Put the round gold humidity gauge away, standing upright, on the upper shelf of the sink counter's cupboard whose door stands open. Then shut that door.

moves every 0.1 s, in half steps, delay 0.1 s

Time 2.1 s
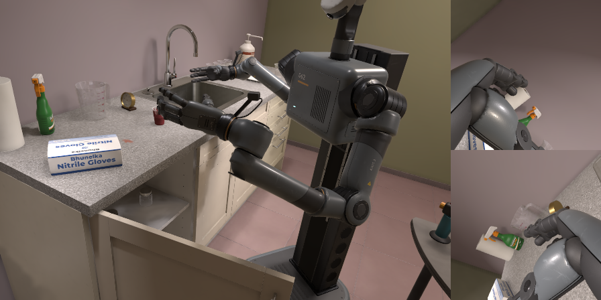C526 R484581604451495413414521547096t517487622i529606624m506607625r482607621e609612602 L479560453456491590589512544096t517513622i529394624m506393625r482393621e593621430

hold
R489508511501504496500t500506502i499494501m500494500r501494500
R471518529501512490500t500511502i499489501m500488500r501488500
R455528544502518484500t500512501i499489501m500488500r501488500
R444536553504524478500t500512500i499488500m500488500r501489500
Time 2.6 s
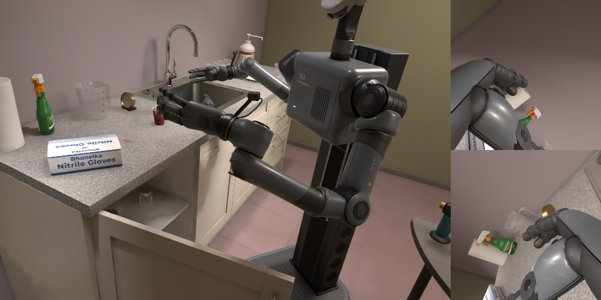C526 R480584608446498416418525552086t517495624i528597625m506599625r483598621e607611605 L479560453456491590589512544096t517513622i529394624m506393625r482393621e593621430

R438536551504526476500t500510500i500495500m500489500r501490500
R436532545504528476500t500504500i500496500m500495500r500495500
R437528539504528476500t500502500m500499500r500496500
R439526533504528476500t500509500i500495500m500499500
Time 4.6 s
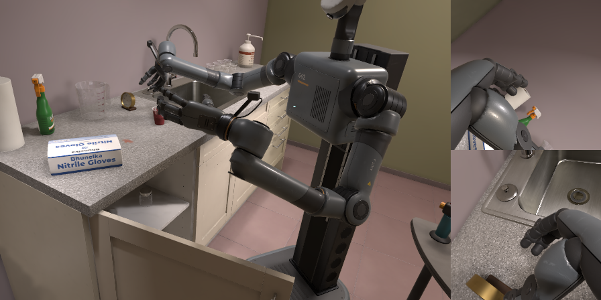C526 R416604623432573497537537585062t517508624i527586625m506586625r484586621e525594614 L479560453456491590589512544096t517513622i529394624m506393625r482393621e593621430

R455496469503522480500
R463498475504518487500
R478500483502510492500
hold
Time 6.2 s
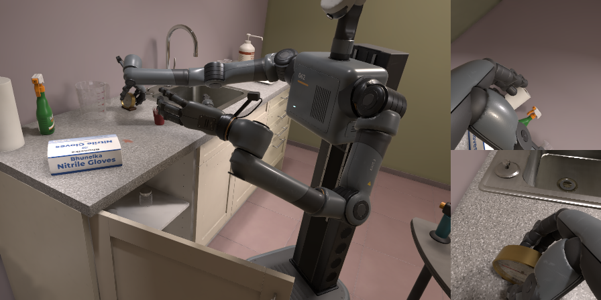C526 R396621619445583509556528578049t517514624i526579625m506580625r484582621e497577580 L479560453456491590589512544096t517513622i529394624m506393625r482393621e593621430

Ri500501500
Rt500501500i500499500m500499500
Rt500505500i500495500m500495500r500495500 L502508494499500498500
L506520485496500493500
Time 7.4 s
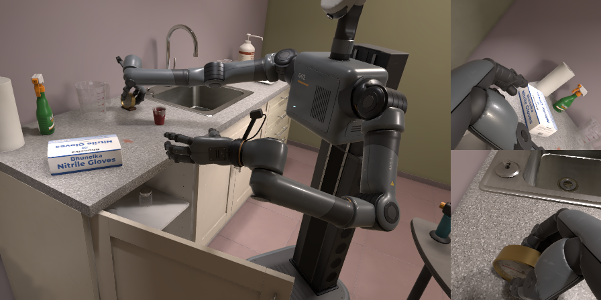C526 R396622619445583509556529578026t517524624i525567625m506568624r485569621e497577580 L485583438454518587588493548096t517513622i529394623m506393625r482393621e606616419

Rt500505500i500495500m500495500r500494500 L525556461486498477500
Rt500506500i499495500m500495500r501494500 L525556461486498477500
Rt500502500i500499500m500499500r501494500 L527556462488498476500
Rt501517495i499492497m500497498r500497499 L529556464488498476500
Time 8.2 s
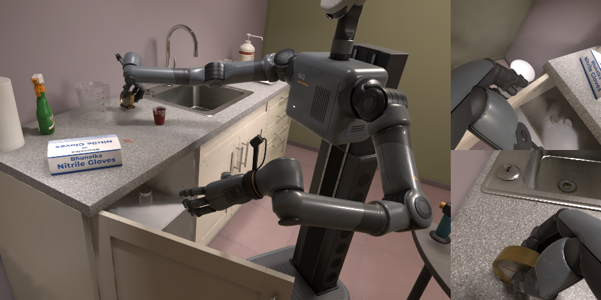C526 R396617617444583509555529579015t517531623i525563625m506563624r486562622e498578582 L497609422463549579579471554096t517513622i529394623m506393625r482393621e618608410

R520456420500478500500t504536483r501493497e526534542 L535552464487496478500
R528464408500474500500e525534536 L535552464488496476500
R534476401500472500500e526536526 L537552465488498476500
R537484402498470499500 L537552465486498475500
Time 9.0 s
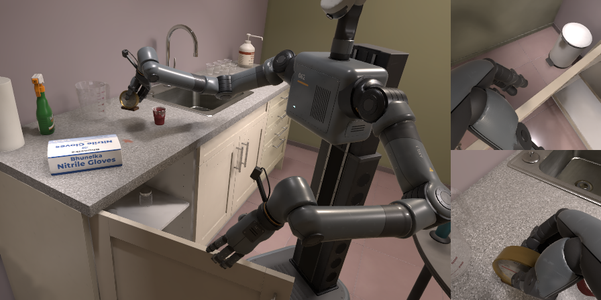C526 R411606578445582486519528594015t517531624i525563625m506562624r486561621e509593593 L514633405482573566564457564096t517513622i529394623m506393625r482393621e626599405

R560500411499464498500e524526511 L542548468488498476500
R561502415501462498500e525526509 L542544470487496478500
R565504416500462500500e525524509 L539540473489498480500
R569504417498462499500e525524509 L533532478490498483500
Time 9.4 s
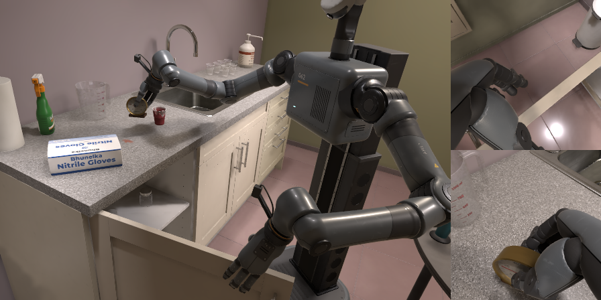C526 R424606559450582472493528596015t517531624i525563625m506562624r486561621e514598596 L524643398494581559554453570096t517513622i529394623m506393625r482393621e629595403

R571506422498462499500e525522509 L526524482493498488500
R572508427500462500500e522520510 L520518487494500490500
R574508429500462500500e522518510 L512512493
R575510432498462499500e523518508 L505504497499500498500
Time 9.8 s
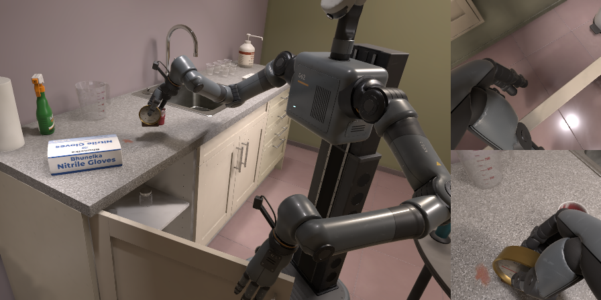C526 R440607541460582460466528590015t517531624i525563625m506562624r486561621e519603599 L529649395501583555549452572096t517513622i529394623m506393625r482393621e630593402

R578512435499462498500e525516509
R582514438500462500500e523514508
R583516440500464500500e522514510
R584522442500464500500e524512511
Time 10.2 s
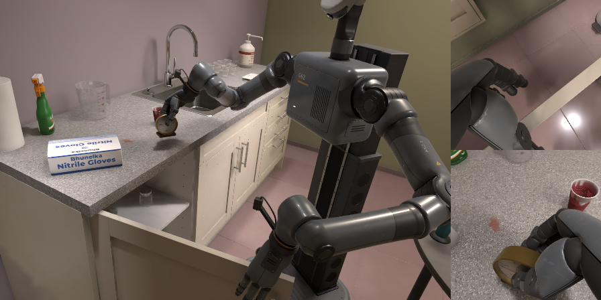C526 R458611527473582450442527577015t517531624i525563625m506562624r486561621e524607601 L529649394501584555549452573096t517513622i529394623m506393625r482393621e630593402

R582526444500466500500e524510511
R581534448500466500500e524510511
R566540458498474499500e524512511
R543546471498486499500e519510505
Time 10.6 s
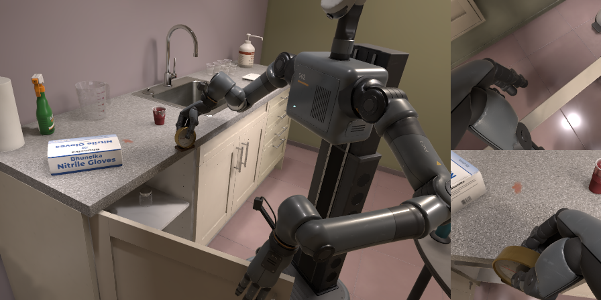C526 R476617515486582445425527560015t517531624i525563625m506562624r486561621e530609603 L529649394501584555549452572096t517513622i529394623m506393625r482393621e630593402

R521534483500494500500
R506516493
hold
hold
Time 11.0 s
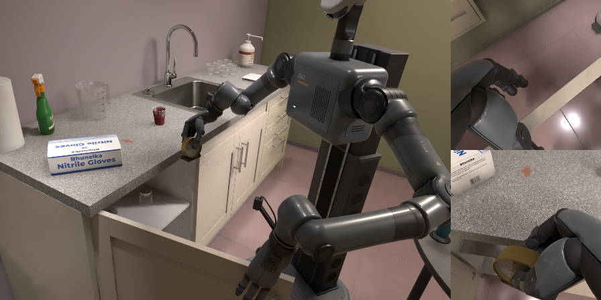C526 R480623511488582444422527557015t517531624i525563625m506562624r486561621e532611604 L529649394501584555549452573096t517513622i529394623m506393625r482393621e630593402

hold
hold
R514524495501504498500
R525552492501510498500
R527574491500516500500
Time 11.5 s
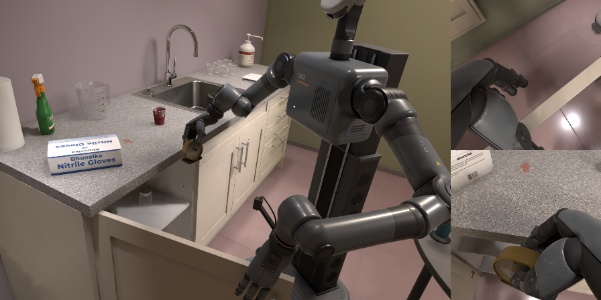C526 R482627511487582445424528559015t517531624i525563625m506562624r486561621e533612604 L529649394501584555549452573096t517513622i529394623m506393625r482393621e630593402

R523590492500518500500e531522494 L500500500
R514598495498518499500e529518493
R502602499498518499500e527520491
R493602504500520500500e523520486
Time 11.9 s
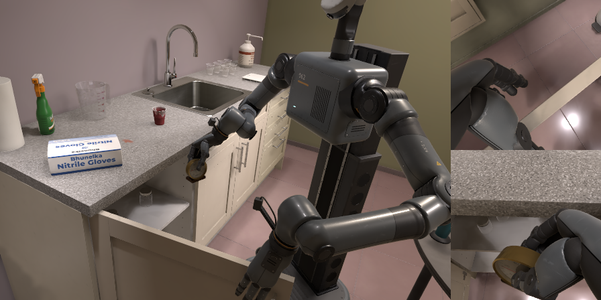C526 R486647509480582446433528568015t517531624i525563625m506562624r486561621e539616602 L529649394501584555549452573096t517513622i529394623m506393625r482393621e630593402

R486598506500520500500e517518482
R478596511500518500500e514516481
R471596515500518500500e508514479
R464590517501518498500e503512476
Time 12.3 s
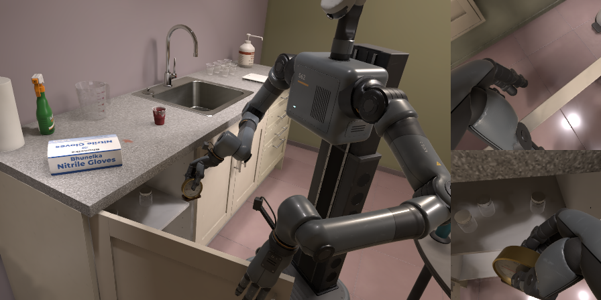C526 R481669511473582450443528577015t517531624i525563625m506562624r486561621e544621598 L529649394501584555549452573096t517513622i529394623m506393625r482393621e630593402

R459588520501518498500e511518468
R454584525500518500500e516522463
R451582528500518500500e518522457
R445576533500516500500e510518455
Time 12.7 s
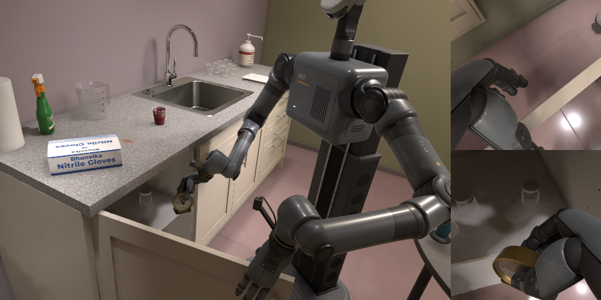C526 R471689516467582454454528584015t517531624i525563625m506562624r486561621e546624591 L529649394501584555549452573096t517513622i529394623m506393625r482393621e630593402

R444574536500516500500e492510461
R439566541500514500500
R431560545500514500500
R430552551500512500500
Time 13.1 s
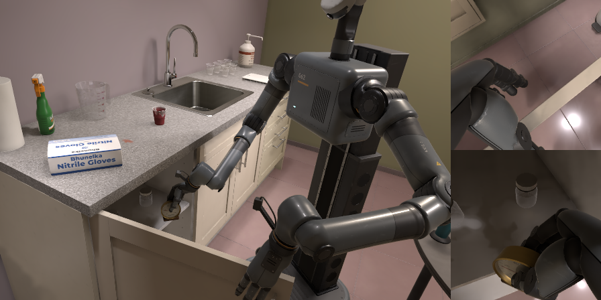C526 R458705524462582458464529589015t517531624i525563625m506562624r486561621e544627583 L529649394501584555549452573096t517513622i529394623m506393625r482393621e630593402

R432546552500512500500
R438536553500510500500
R445528547500506500500
R461522537
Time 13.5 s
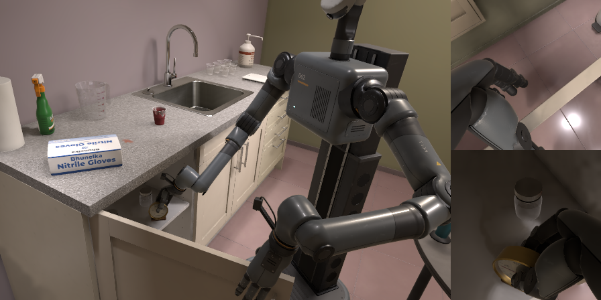C526 R444715535459582461471529591015t517531624i525563625m506562624r486561621e537625575 L529649394501584555549452573096t517513622i529394623m506393625r482393621e630593402

R472518527502502501500
R485518517
R494516507
R499510502
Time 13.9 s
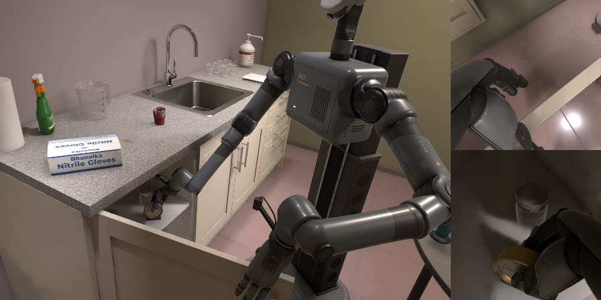C526 R438719540459583462472528592015t517531624i525563625m506562624r486561621e532623569 L529649394501584555549452573096t517513622i529394623m506393625r482393621e630593402

R501504502m500490496
hold
hold
Rt502520493i499488496m500495498r500497499
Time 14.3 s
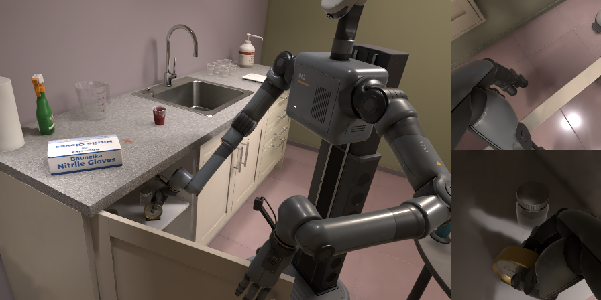C526 R438719540458583462472528592015t517530624i525562625m506562624r486561621e531623567 L529649394501584555549452573096t517513622i529394623m506393625r482393621e630593402

R501502502t500501500i500499500m500499500r500500501
R499500502t500499500i500501500m500501500r500501500
Rt500499500i500502500m500502500r500502500
R500498500t500500499i500503500m500503500r500503499
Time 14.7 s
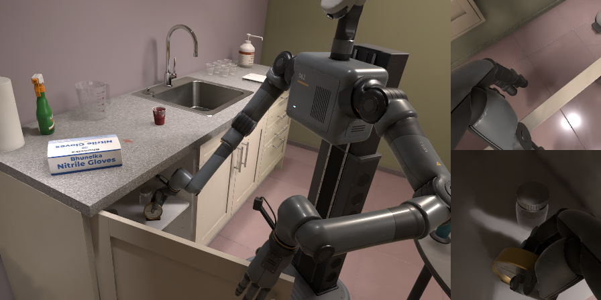C526 R438719540459583462472528592020t517527624i525563625m506563624r486562621e531623567 L529649394501584555549452573096t517513622i529394623m506393625r482393621e630593402

R502496501t500499499i500503500m500503500r500503500
R507486504t500493499i501508500m500508500r499509500
R514474508t500488500i501512500m500513500r499514500e515504550
R525464509500498500500t500487500i501514500m500515500r499514500e524504565
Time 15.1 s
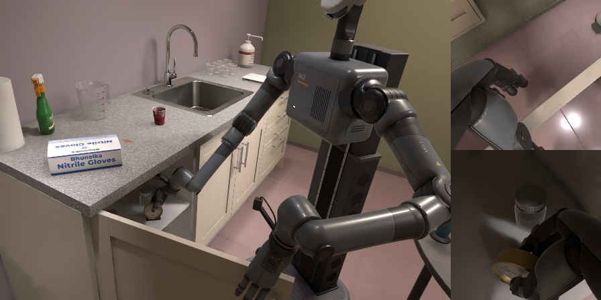C526 R439717541459583462472528592029t517523623i526569625m506569624r486568621e532623570 L529649394501584555549452572096t517513622i529394623m506393625r482393621e630593402

R534456503500496500500m500510500r499510500e531504567
R545454488501492502500
R552458471505486504500
R547470463505484504500
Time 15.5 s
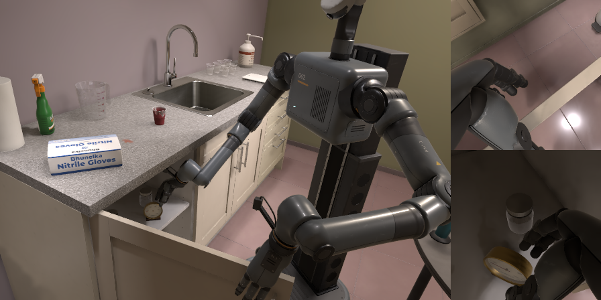C526 R448708540459583461468527591052t517513623i527581625m506581624r484580621e539624583 L529649394501584555549452572096t517513622i529394623m506393625r482393621e630593402

R537480465503486503500
R521490477501492502500
hold
hold
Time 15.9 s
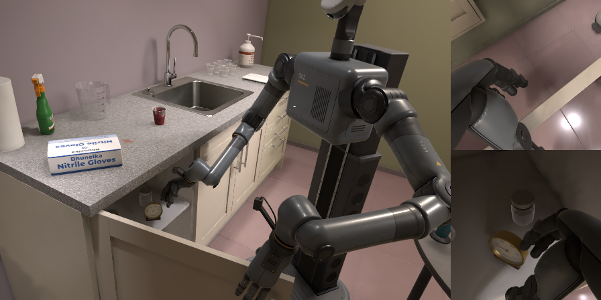C526 R454704534461583460460524589052t517512623i527581625m506581624r484581621e543625587 L529649394501584555549452573096t517513622i529394623m506393625r482393621e630593402

hold
R521488477503490503500 L506504514499502496500
R541474451505480505500e509498513 L511506528500502492500
R551462437507472506500e508498515 L515504535500502494500
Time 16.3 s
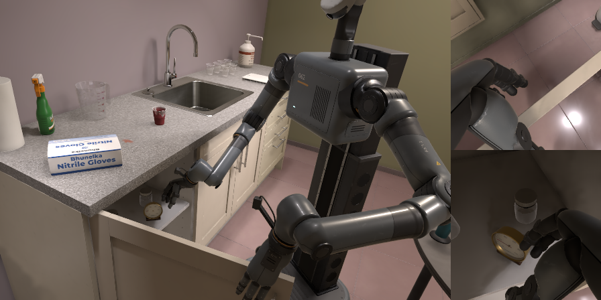C526 R458702530462583459455522587052t517512623i527581625m506581624r484581621e544625588 L530650396504584555549451572096t517513622i529394623m506393625r482393621e630593402

R553454428507468506500e509498513 L516502540499502496500
R549446427506466508500e505498512 L517500538501504496500
R544440429504464507500e498494514 L515498535501508496500
R540434432505464505500e492492514 L517496538501510496500
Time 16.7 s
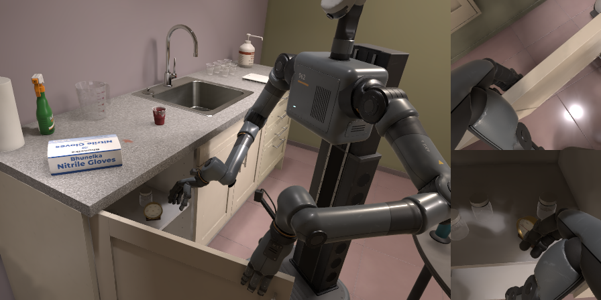C526 R469691515468583455434515574052t517512623i527581625m506581624r484581621e546625591 L534650404508584554549449571096t517513622i529392623m506393625r482393621e632592402

R537428435505464505500e488490513 L520496541502514494500
R531420442502462507500e483486516 L521494545502516494500
R526416445501462504500e477484516 L521494551502518494500
R520410451501464504500e469480514 L521494560502518494500
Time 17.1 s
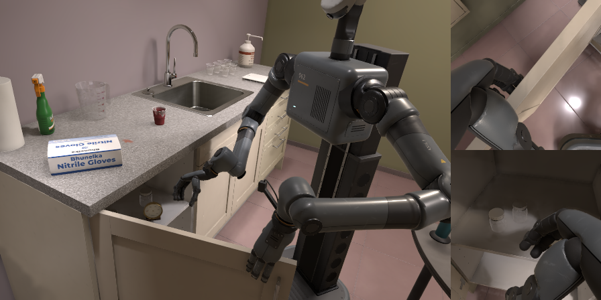C526 R477675501477583450416509553052t517512623i527581625m506581624r484581621e543623594 L538649414517583553554447565096t517513622i529393623m506393625r482393621e633591402

R516406457501464504500e465478513 L523494568502520494500
R511400461501464504500e461474514 L524494579501524496500
R505398466501464504500e458470511 L522496587501524496500i500502501
R500396471501466502500e454464510 L521496591501524496500
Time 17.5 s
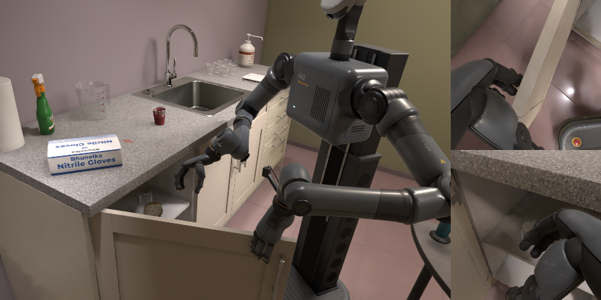C526 R481654491489584446404505529052t517512623i527581625m506581624r484581621e536618597 L543648430528582550562445556096t517513622i529392623m506393625r482393621e634591402

R494396476500466500500e452458509 L516496594502522499500
R488400482500468500500e451454511 L511498594501522502500
R482408489500472500500e454454510 L507500595503520503500
R478430496500478500500 L502500596505520505500i500499500
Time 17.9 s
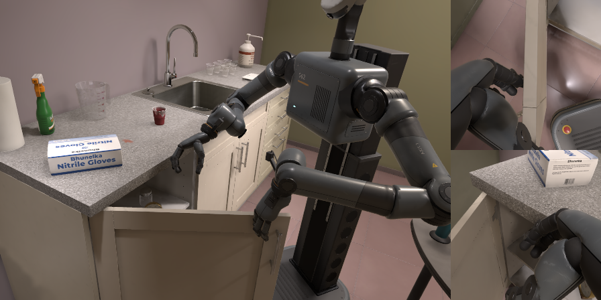C526 R480632487501584446400504504052t517512623i527581625m506581624r484581621e526609599 L547648450536582545571444544096t517513622i529394624m506393625r482393621e630595403

R477458500502484499500 L499500595505518505500e466542520
R484480500 L493502593504516507500e460546524
R494494500500498500500 L489504592506514510500i500499500e460544526
L487504584508512510500e463538527
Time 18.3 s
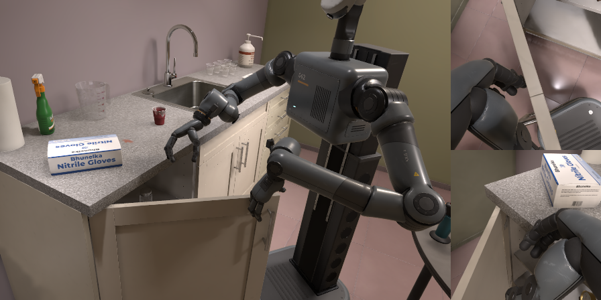C526 R476624486507585447400505494052t517512623i527581625m506581624r484581621e519602600 L546648471538582542578447532096t517513622i529395624m506393625r482393621e622604407

L485504577508512508500e465534528
L484504572508510510500e467532528
L481506569508508510500e471530529
L477508568509506511500e471528531
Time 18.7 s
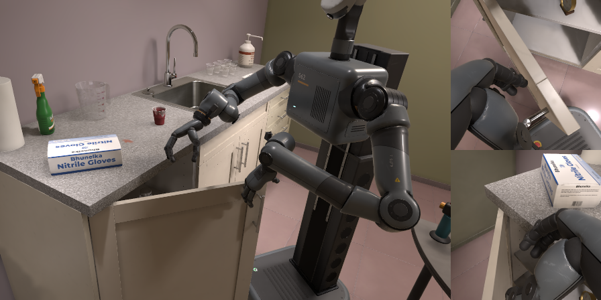C526 R476624486507585447400505494052t517512623i527581625m506581624r484581621e519603600 L543650488536583543584451523096t517513622i529394623m506393625r482393621e614612413

L472508571511506513500e471528536
L467510576512506516500e470530540
L461510581512504516500e471530544
L457514581514502516500e473528546
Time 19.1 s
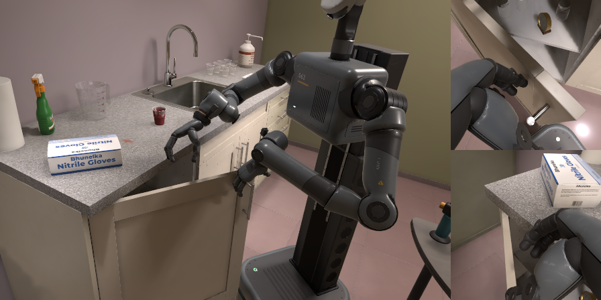C526 R476624486507585447400505494052t517512623i527581625m506581624r484581621e519603600 L536652505530582548590458515096t517513622i529394623m506393625r482393621e608618421

L451516578516502517500e477524546
L449516573517500519500e481524547
R500500500 L447516570519498520500e485522548
L443518569522496518500e485520548
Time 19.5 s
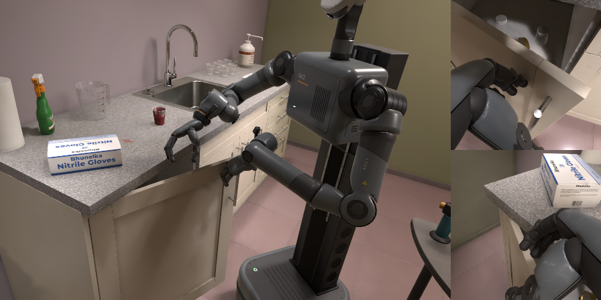C526 R476624486507584447400505494052t517512623i527581625m506581624r484581621e520603600 L524655522521579558595469509096t517513622i529394623m506393625r482393621e601624431

L440518566522494518500e484516550
L437518562520492518500e482514549
L437518555520490518500e483510547
L444518547519490516500e484508543
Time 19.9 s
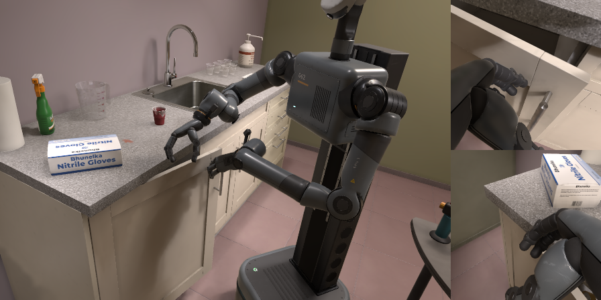C526 R476624486507584447400505494052t517512623i527581625m506581624r484581621e519603600 L511658537508571570598480508096t517513622i529394623m506393625r482393621e597627442

L450516538517492513500e483506539
L456514531513492512500e485504533
L460512526512492510500
L467510522510492507500
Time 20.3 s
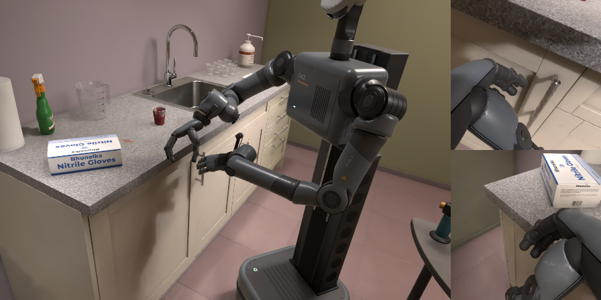C526 R476624486507584447400505494052t517512623i527581625m506581624r484581621e520603600 L500661546498563578599488512096t517513622i529394623m506393625r482393621e593628451

L472508517510494507500
L477506514509494507500
L480506511507494506500
L483504510505496504500
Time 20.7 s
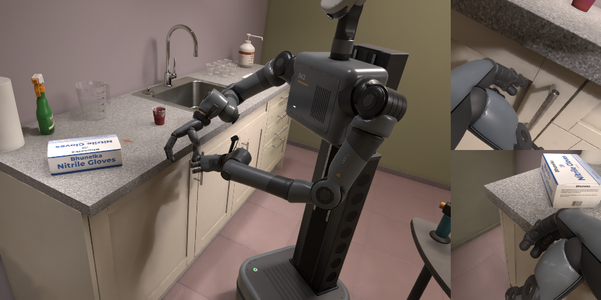C526 R476624486507584447400505494052t517512623i527581625m506581624r484581621e520603600 L494663551492557582599492515096t517513622i529394623m506393625r482393621e589628455

L485504508503498503500
L490504506
L498502501502498501500
hold
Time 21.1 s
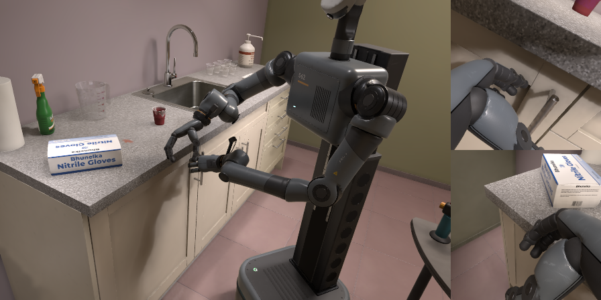C526 R476624486507584447400505494052t517512623i527581625m506581624r484581621e520603600 L491663552490555583598494516096t517513622i529395624m506393625r482393621e587628457

hold
L522500487i500498499
L546500475
L566500464
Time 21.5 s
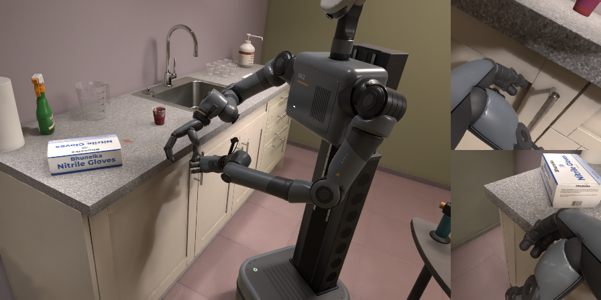C526 R476624487507584447400505494052t517512623i527581625m506581624r484581621e520603600 L495664550489555583598494517096t517513622i529394623m506393625r482393621e589628456

L573496460
L568498465e567504467
L551500475e551500475
L527500487e525500484
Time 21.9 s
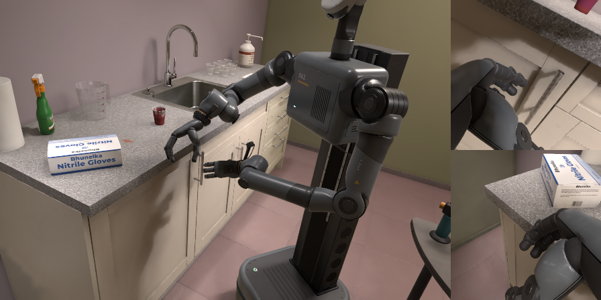C526 R476624486507584447400505494052t517512623i527581625m506581624r484581621e520602600 L509663542489555583598494517096t517513622i529393623m506393625r482393621e605630449

L507500496e506500493
hold
hold
hold
